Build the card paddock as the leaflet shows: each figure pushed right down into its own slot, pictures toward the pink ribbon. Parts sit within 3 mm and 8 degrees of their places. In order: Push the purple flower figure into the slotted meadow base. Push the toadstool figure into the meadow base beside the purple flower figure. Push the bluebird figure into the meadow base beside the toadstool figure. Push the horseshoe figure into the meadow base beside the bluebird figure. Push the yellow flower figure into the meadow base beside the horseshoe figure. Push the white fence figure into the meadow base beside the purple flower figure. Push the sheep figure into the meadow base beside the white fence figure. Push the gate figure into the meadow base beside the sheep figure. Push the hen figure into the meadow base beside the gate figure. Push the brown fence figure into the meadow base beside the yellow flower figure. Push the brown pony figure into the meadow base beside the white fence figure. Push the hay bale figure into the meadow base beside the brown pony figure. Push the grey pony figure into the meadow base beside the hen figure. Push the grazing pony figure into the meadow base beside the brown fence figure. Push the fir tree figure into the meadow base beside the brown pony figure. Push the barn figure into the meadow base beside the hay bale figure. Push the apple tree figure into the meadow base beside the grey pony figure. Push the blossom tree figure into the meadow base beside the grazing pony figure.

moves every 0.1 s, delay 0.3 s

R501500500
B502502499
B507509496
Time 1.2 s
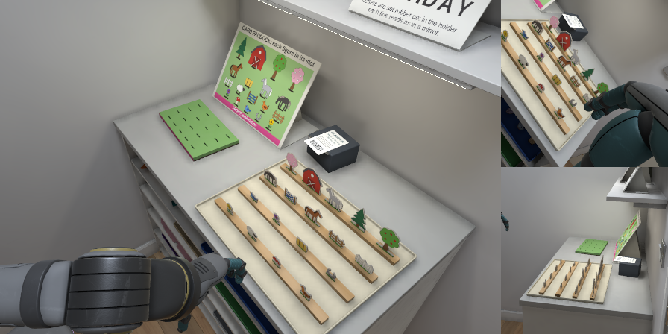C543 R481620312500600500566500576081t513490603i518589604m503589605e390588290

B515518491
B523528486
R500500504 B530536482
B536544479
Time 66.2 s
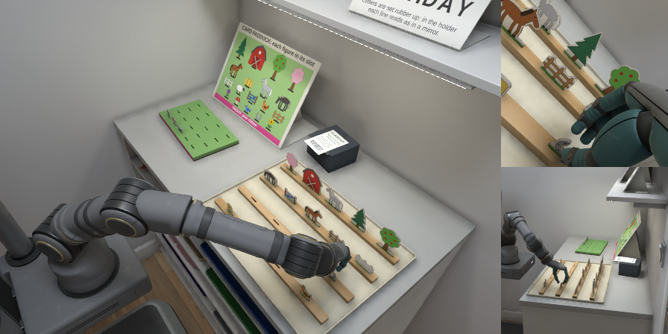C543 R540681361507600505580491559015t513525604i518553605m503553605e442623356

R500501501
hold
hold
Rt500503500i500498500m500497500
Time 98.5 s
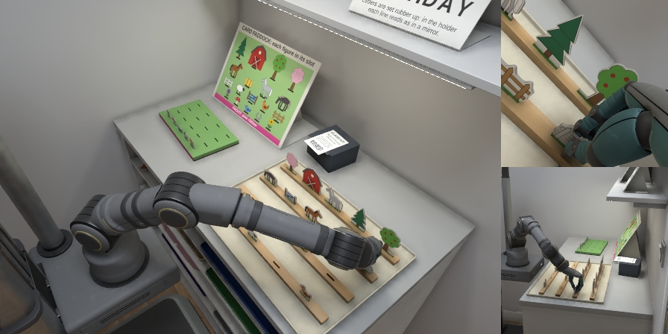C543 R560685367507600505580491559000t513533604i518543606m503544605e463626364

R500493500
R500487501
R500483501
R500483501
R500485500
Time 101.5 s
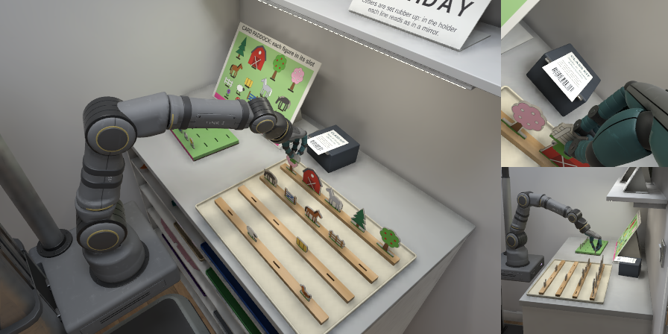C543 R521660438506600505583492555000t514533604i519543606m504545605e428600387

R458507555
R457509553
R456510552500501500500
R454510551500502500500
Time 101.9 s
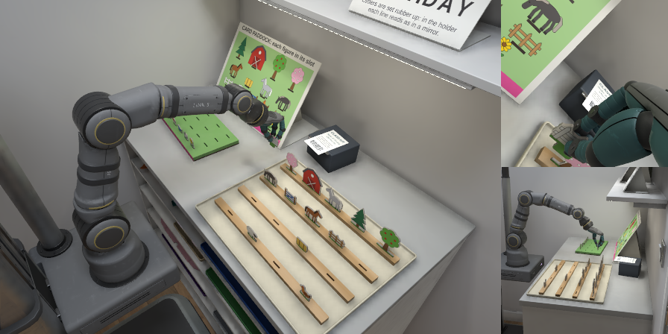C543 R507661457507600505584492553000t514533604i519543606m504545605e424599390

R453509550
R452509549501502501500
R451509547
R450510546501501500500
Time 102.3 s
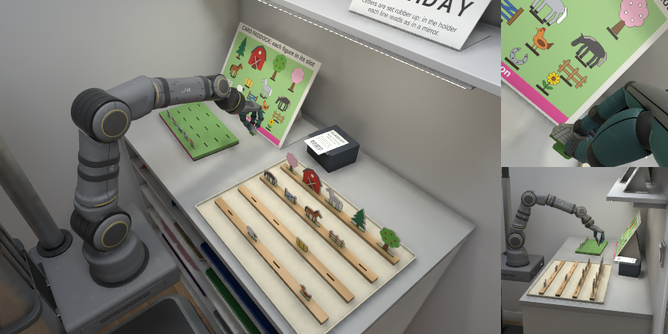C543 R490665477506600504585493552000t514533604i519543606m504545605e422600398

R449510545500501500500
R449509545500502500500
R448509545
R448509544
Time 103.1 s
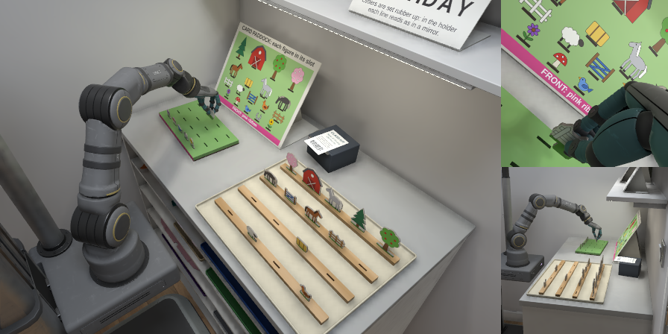C543 R454671508506600504587493549000t514533604i519543606m504545605e416609416

R452508540
R459508534501501500500
R468508527501501500500
R480508517
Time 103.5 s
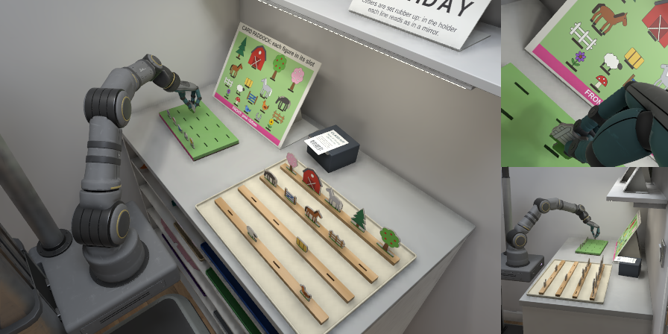C543 R439674520506600505588493548000t514533604i519543606m504545605e412616425

R489508509
hold
R500502501
hold
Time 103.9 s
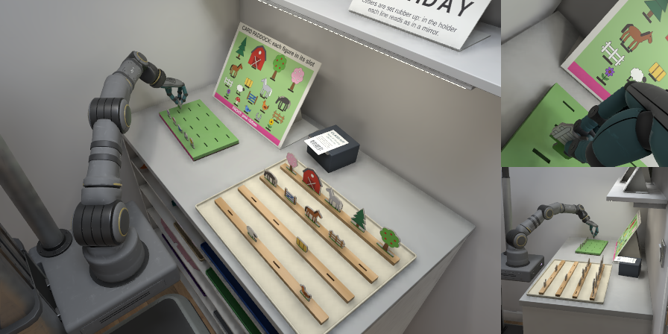C543 R426677530506600505588493546000t514533604i519543606m504545605e407628435

R501500500t503513495i498489495
hold
hold
hold
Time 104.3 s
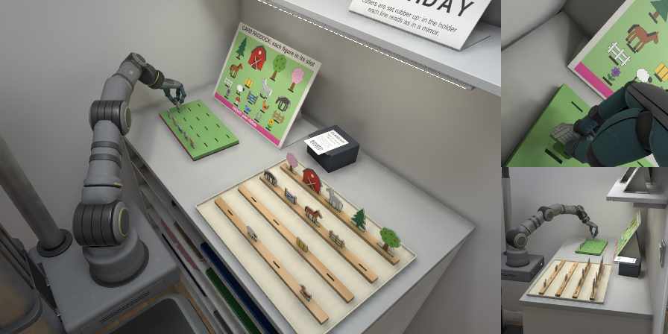C543 R425679531506600505588493546000t514533604i519543606m504545605e406630436

hold
R501499498
hold
hold
hold
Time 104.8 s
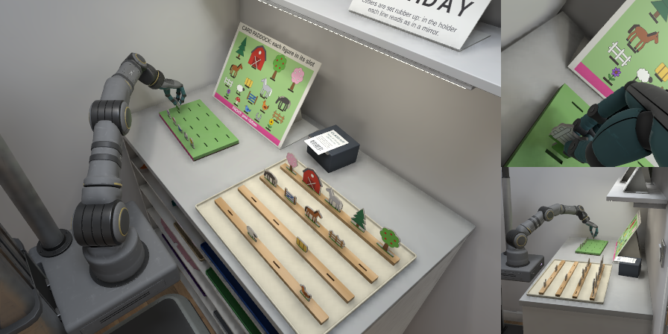C543 R425679531506600505588493547000t514532604i520542605m504545605e406630436

hold
R501501499499501500500
R501503499499501499500
R501505499498502499500
R500506499498502498500
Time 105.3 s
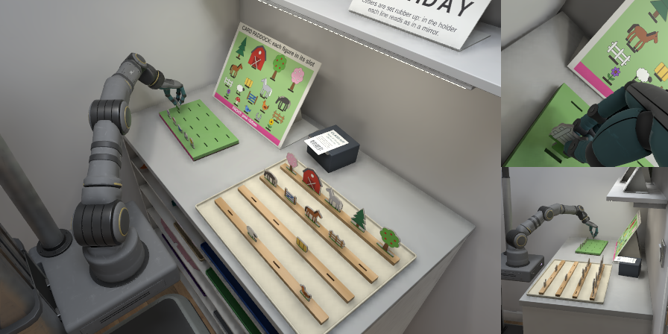C543 R425679531506600505588493547000t514532604i520542605m504545605e406629435

R500507499
R500507499
R501507499
R501507499
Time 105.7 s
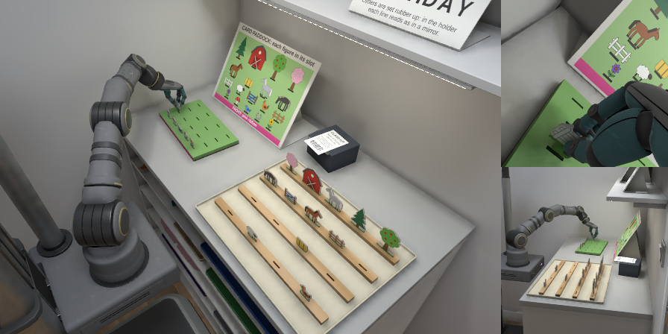C543 R425681531507600503589492545000t514532604i520542605m504545605e406631436

R501507499
R501506499
R501504499
hold
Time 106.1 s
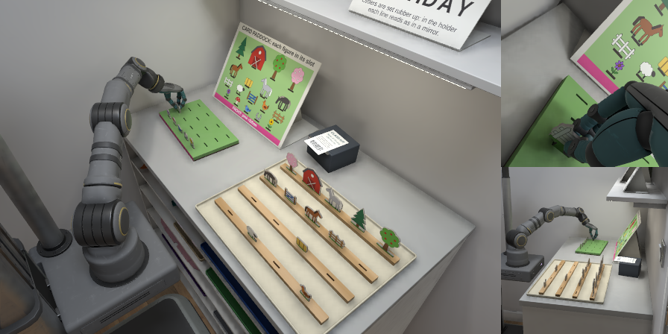C543 R425683531508600502589492545000t514532604i520542605m504545605e406632437

hold
hold
Rt502510497i497492497m500497499
Rt501503499i499498499m500499499
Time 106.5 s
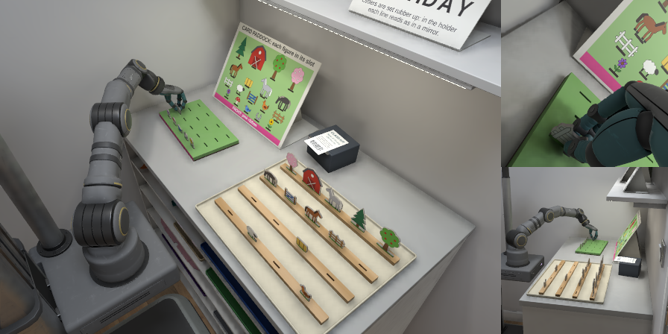C543 R425685531508600502589492545000t514532604i520542605m504545605e406632437

Rt500499500i501500500m500501500
Rt500499500i501501500m500502500
Rt500498500i501502500m500502500
Rt500498500i500502500m500503500
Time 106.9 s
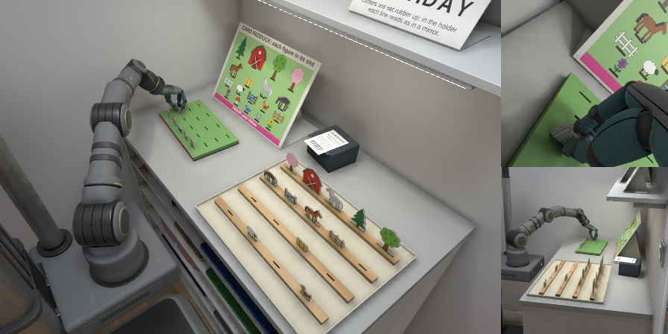C543 R425685531508600502589492545000t514532605i519543606m504545605e406632437

Rt500494500i500509500m500506500
Rt499495500i499508500
Rt499497500
Ri498503500m499502500
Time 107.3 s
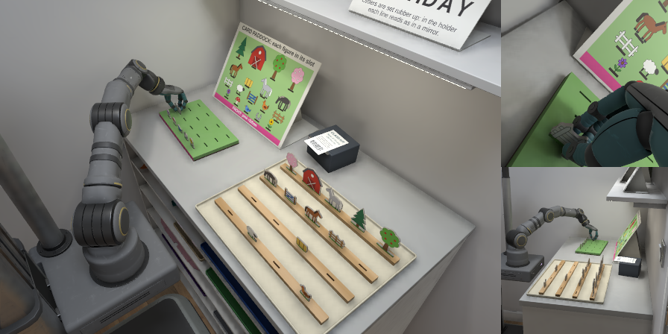C543 R425685530508600502589492544005t514529605i520545606m504548605e406632437

R500498500
R500494500
R500489500
R501483499
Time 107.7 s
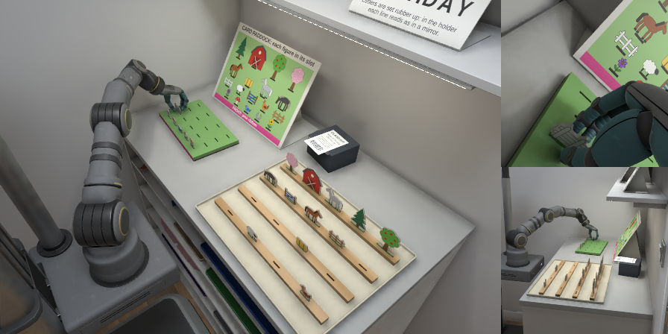C543 R425685530508600502589492545015t513525605i519553606m504553605e406632437

R503478498
R509477493500499500500
R518479485
R532484474500498500500
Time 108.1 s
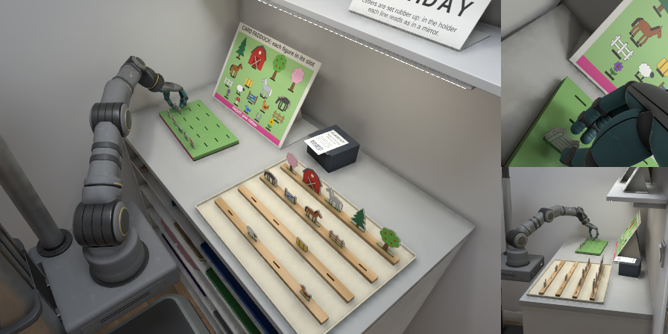C543 R425681531508600502589492544016t513525605i518553606m503553605e406632437

R544488465
R552492458500498500500
R555493455
R556494455500498500500
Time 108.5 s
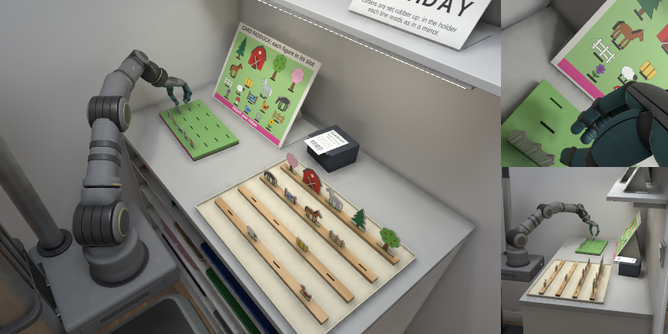C543 R434674524508600503588492546016t513525605i518553606m503553605e409621430

R556494455
R556494454500498501500
R555493452500498501500
R553493450500498500500
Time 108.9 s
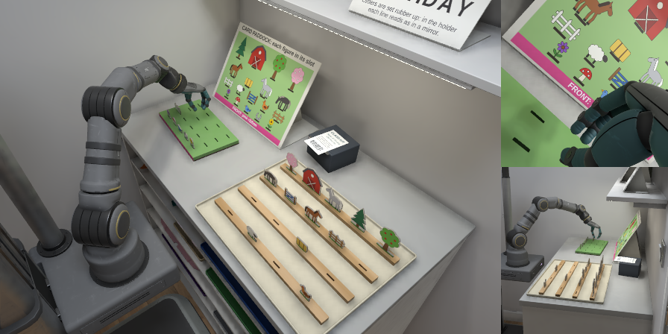C543 R450672511508600503587491548016t513525605i518553606m503553605e414611420

R550493448500498500500
R546494446
R544494443500498500500
R539495440
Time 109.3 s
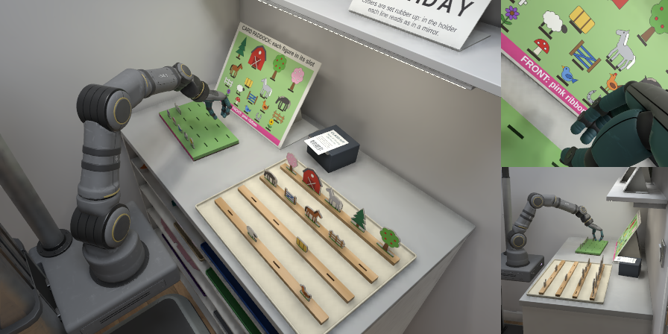C543 R469670496507600504586492550016t513525605i518553606m503553605e419604409

R535497437500498500500
R529499435500498500500
R525502433
R520504431499498500500
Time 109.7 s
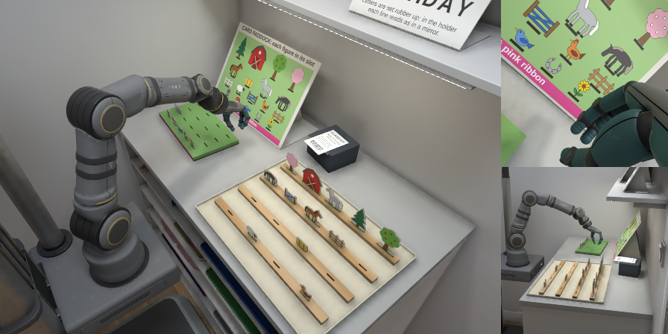C543 R484669477508600504585491552016t513525605i518553606m503553605e420600397

R515505430
R510505429499498500500
R506505429500498500500
R503505429
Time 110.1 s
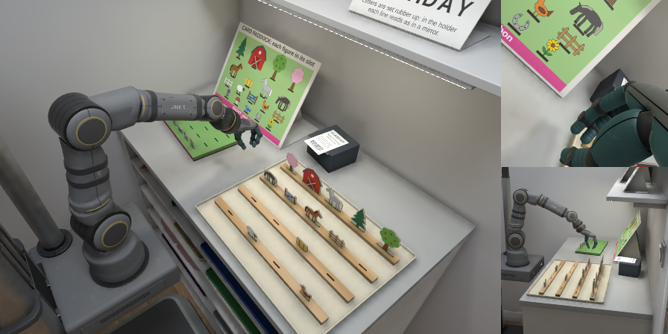C543 R492669455508600504584491554016t513525605i518553606m503553605e417597386

R501506429500498501500
R499506429
R498506429499497501500
R498506429499497500500
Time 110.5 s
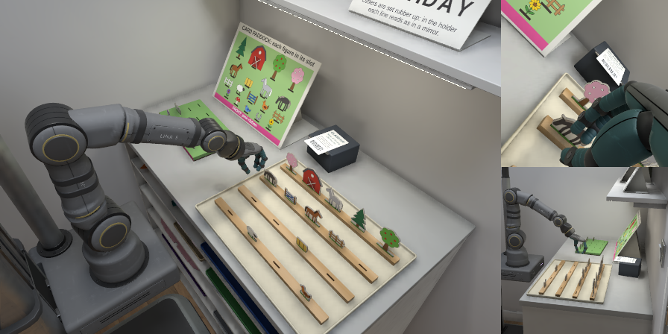C543 R495671430508600505583491555016t513525605i518553606m503553605e410596376

R498505432
R499505440499498500500
R499505451
R500506466
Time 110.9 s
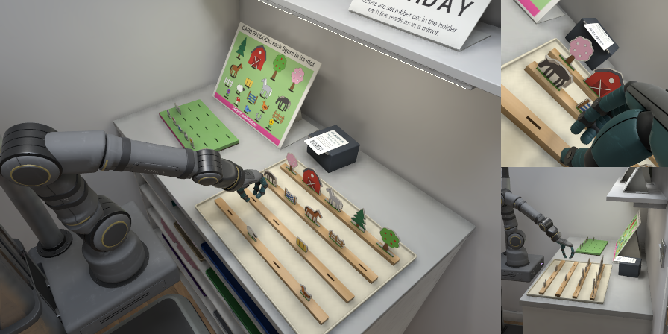C543 R494673406507600506581491558016t513525605i518553606m503553605e404598364

R500507479
R501505490
hold
R501500499500499500500
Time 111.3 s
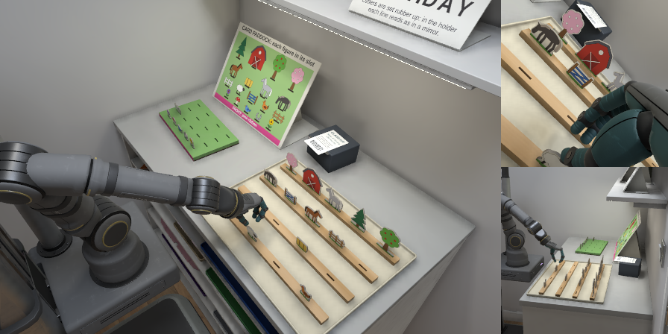C543 R494675390507600505580491559016t513525605i518553606m503553605e401601356

R501500500
hold
hold
R502509500
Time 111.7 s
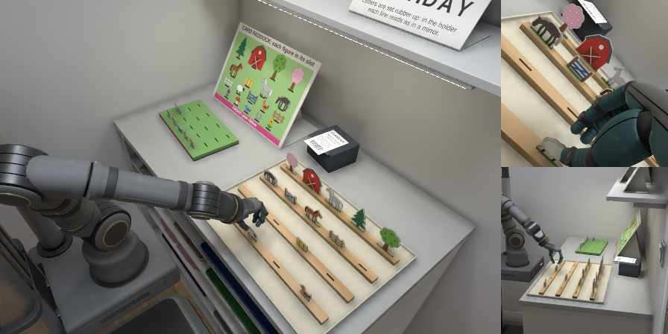C543 R494676389507600505580491559016t513525605i518553606m503553605e401601355

R502517500500501500500
R502522500
R501519500
R500513500
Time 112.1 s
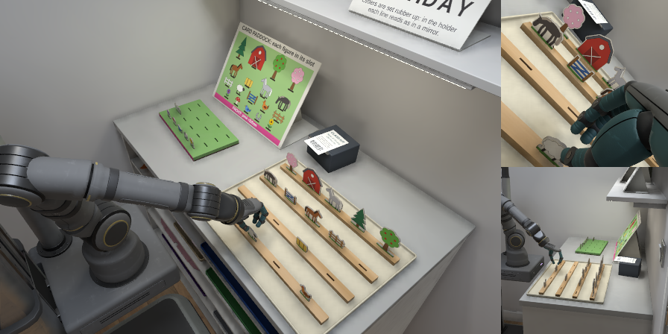C543 R494677389507600505580491559016t513525605i518553606m503553605e401601355

hold
hold
hold
hold
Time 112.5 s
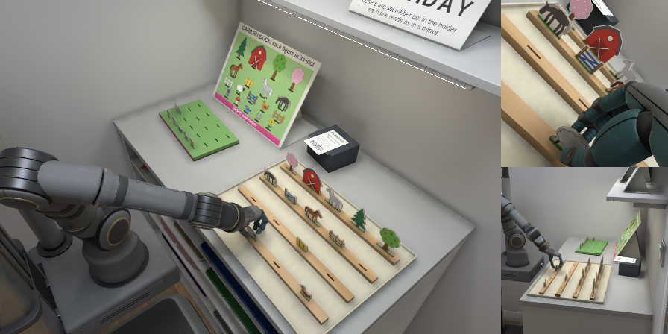C543 R495683388507600505580491559016t513525605i518553606m503553605e405601353

hold
R501500501
hold
hold
R501500501
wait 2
Rt499506500i500494500m500495500
hold
Rt500506500i500493499m500495500
Rt500506500i500493500m500495500
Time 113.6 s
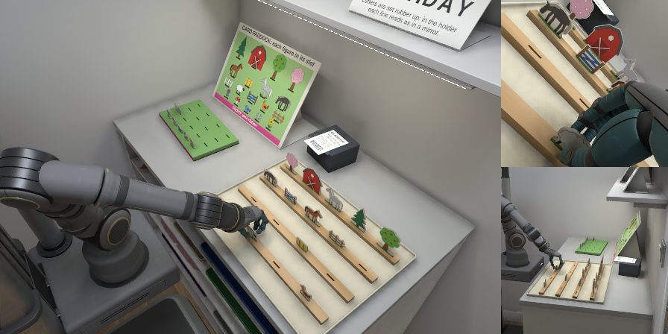C543 R495684389507600505580491559014t513526605i518552606m503552605e405601353

Rt500505500i500494500m500495500
Rm500495500
Rt500505498i499495498m500499499
Rt501511495i499493497m500499498
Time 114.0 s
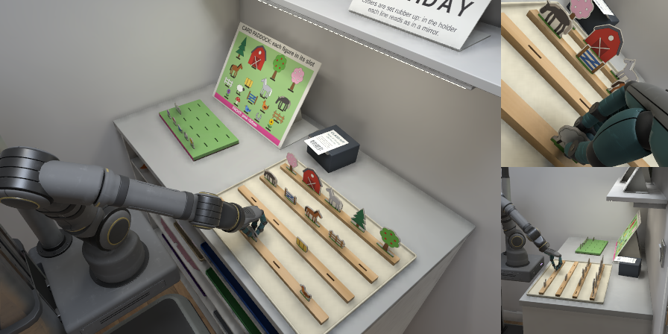C543 R495684389507600505580491559001t513532605i518546606m503546605e405601353

Rt502516494i499491496m501498498
Rt502515494m501497498
Ri498490496m500496498
hold
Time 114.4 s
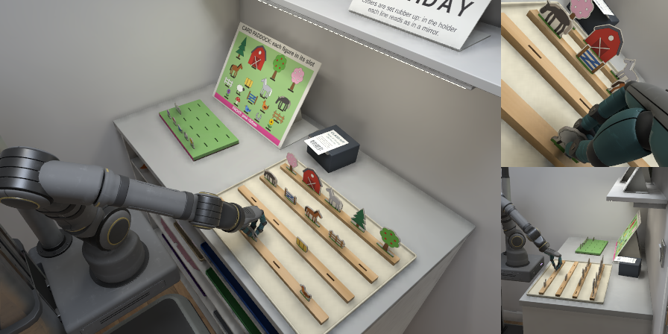C543 R495684389507600505580491559000t513533605i518544606m503545605e405601353

R501498500
R501496500
R501491500
R501486500
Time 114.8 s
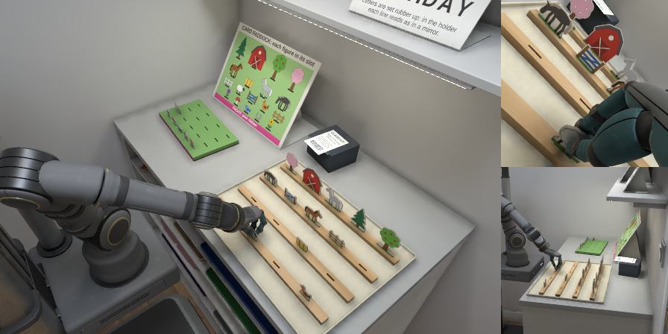C543 R495684389507600505580491559000t513534604i517544606m503545605e405601353

R501483500
R500484500
R500488501
hold
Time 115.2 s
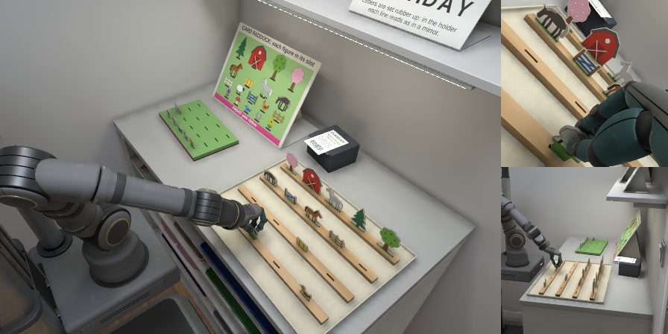C543 R495680389507600505580491559000t512534604i517544606m503545605e404601354

hold
hold
R501500500
hold
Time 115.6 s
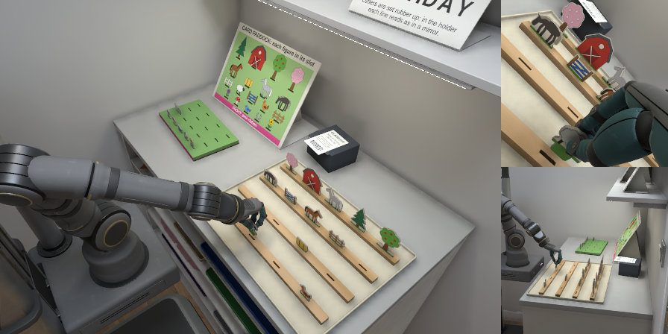C543 R495677389507600505580491559000t512534604i517544606m503545605e402601355

R501497504
R502493510
R503489522
R504488536
R505489550500501500500
R505489561501501500500
R505489567t501513495
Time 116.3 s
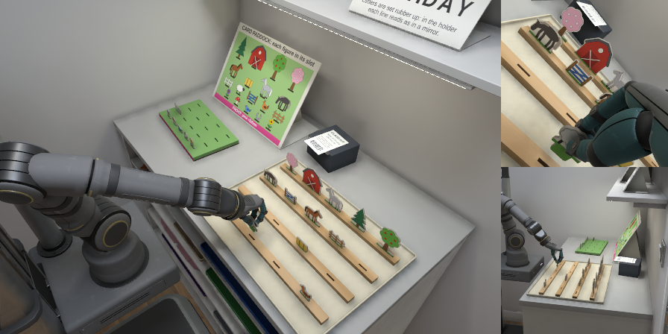C543 R495675392507600505580491559000t512534604i517544606m503545605e402600356

R506489569
R505490570501501499500
R505492570
R502495571
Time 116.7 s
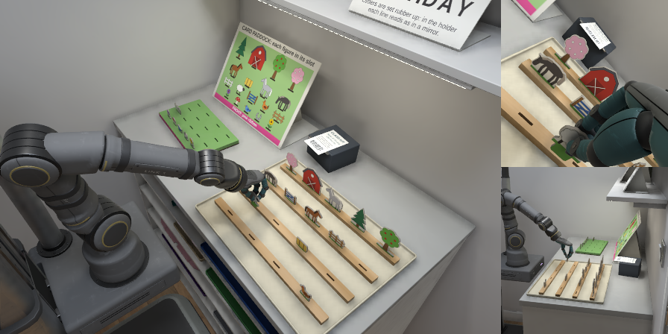C543 R496671410507600505581491558000t512534604i517544606m503545605e405598365

R499497571501501500500
R494499570502501500500
R489500569
R483501568502501499500
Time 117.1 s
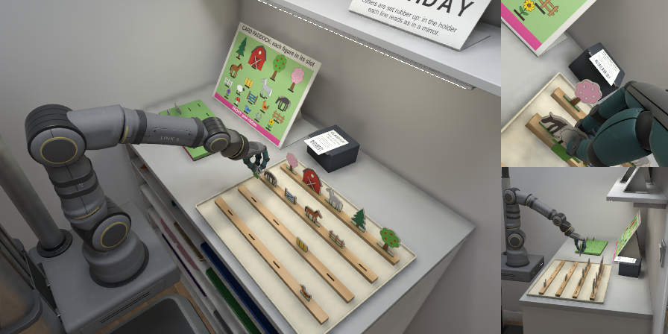C543 R497668437508600505582490557000t512534604i517544606m503545605e413596379

R478502567
R473501564
R467501561501501499500
R461501558
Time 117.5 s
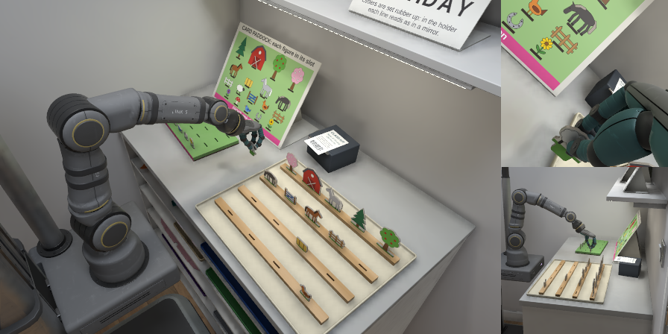C543 R493668457508599506582490556000t512534604i517544606m503545605e417597386

R457502554501501499500
R453502551
R450501548502501500500
R446501545502501500500
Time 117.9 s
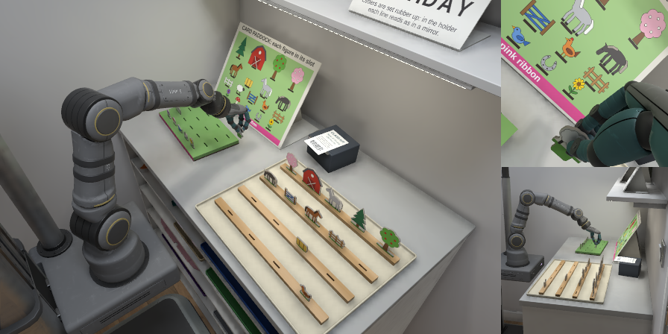C543 R482668479509599507583489555000t512534604i517544606m503545605e419599395

R445501543
R444502542501501500500
R444502542
R445502541501501499500
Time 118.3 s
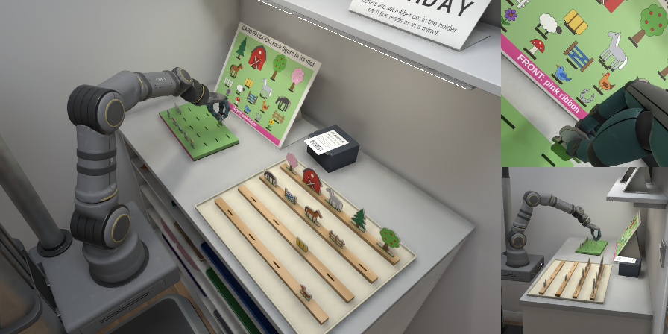C543 R465669495509599508583488554000t512534604i517544606m503545605e417602404

R447503539
R456509532
R469518522
R484522512
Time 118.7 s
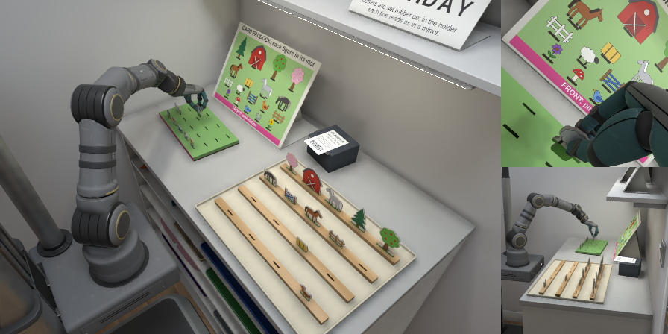C543 R446670509510599508584487553000t512534604i517544606m503545605e413606413

R494519505501501500500
R499512501
R501506500
hold
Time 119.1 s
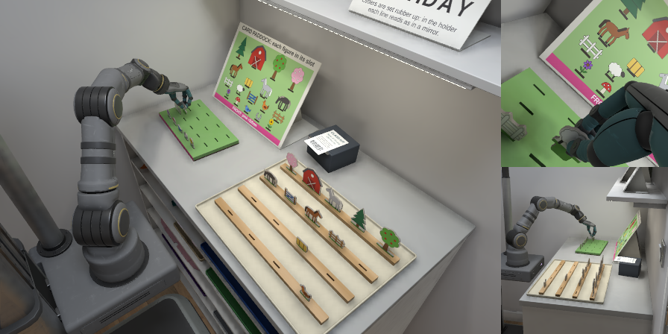C543 R433675518511599509584486553000t512534604i517544606m503545605e409612421

hold
hold
hold
hold
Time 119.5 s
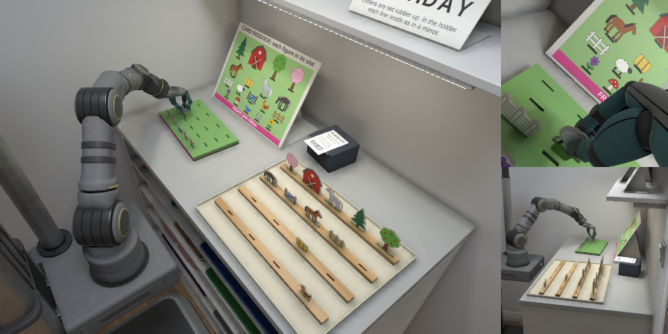C543 R432678518511599509584486552000t512534604i517544606m503545605e409613423

R500500498
R500499498
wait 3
R501500499
R501502499
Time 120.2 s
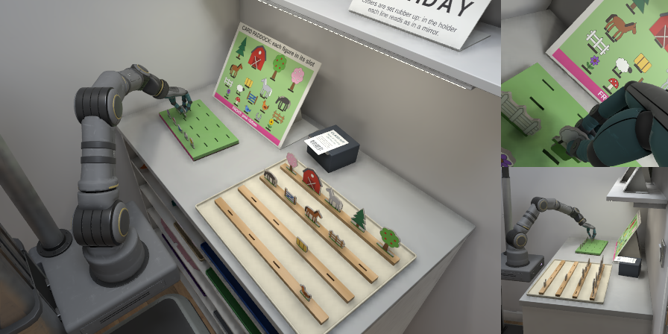C543 R432678518511599509584486552000t512534604i517544606m503545605e408613422

R501504500499501501500
R501506500
R500507500
R501507499500501500500
R500507500
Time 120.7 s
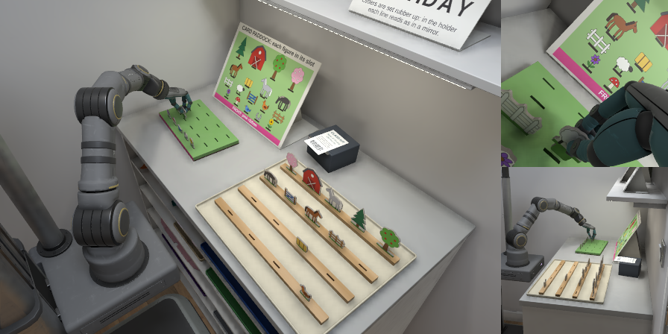C543 R432679518510599509585487551000t512534604i517544606m503545605e409613422

R501507500
R501507500
R501507499
R501505499
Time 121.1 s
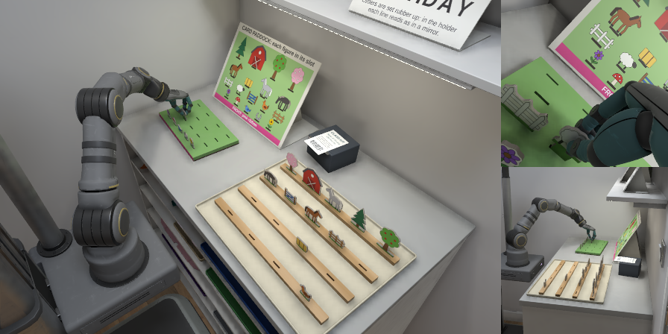C543 R432682518510599508585487551000t512534604i517544606m503545605e408614424

hold
hold
Rt501512496m501497499
hold
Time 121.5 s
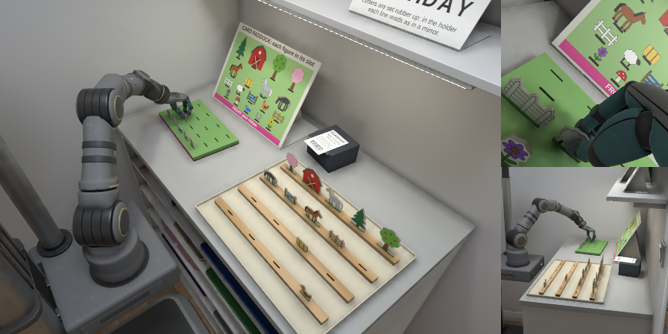C543 R432684518510599508585487551000t512534604i517544606m503545605e408615424

hold
Rt500506498i500495498m500498499
Rt500500499i500501500m499500500
Rt500499500m499501500
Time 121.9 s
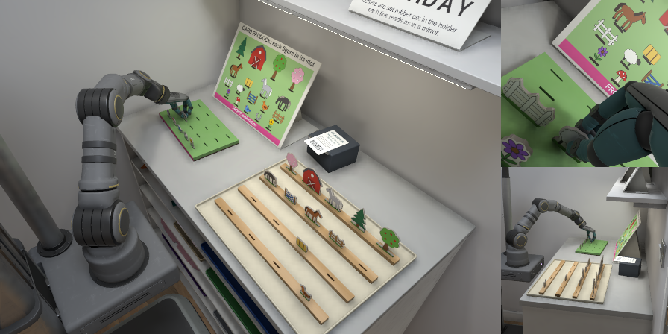C543 R432684518510599508585487551000t512534604i517544606m504546605e408615424

Rt500499500i500502500m500502500
Rt500498500i500502500m500502500
Rt500497500i500503500m500503500
Rt501494500i500507500m500506500
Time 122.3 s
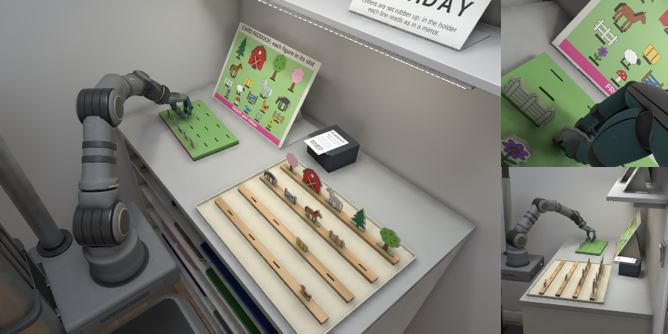C543 R432684518510599508585487551002t512532604i517546606m503547605e408615424

Rm500504500
Rm500503500
hold
hold
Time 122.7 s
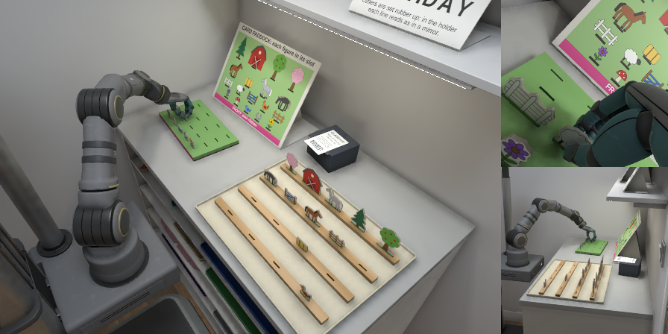C543 R432684518510599508585487551011t512528604i517551606m503551605e408615424

hold
R501497500
R501493500i501499499
R501486499
R500480499
R505477496
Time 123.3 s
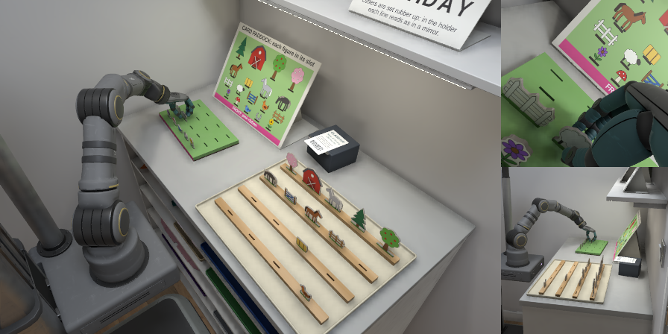C543 R432683518510599508585487551015t513526604i517554606m503553605e408615424

R512478491
R526482481499499500500
R540487471
R551491462499498501500
